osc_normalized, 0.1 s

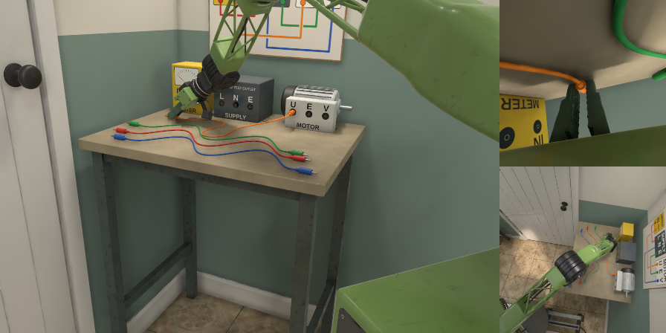R 1199 157 7, 55 50 -67, -68 74 0, 12. Base. Camera -90 436 336, 86 -37 -35, -39 -92 3

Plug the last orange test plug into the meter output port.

[0.000, 0.000, 0.056, -0.001, 0.000, -0.006, 1.00, 0.000, 0.000, 0.000]
